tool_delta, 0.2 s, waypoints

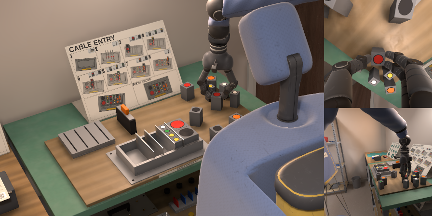R 139 1013 1716, -4 100 1, -95 -4 32, 33, tips 0 -28 176, 15 28 178, -15 29 178. Camera 1972, -3 53 85, 100 7 0

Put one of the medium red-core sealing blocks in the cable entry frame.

R509503467500500499486t500524491i500481494m500482494
